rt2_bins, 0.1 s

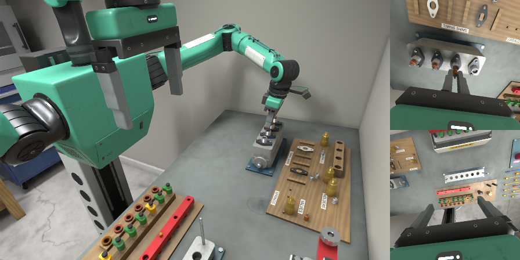R 465 -187 474, 0 0 -100, 0 -100 0, 110. L 521 363 165, -17 0 -98, -2 -100 0, 12. Base. Camera 674 -411 592, -47 73 -50, 87 49 -9

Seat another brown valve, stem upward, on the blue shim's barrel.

0 128 128 128 128 128 128 0 128 128 127 128 128 128 239 128 128 128
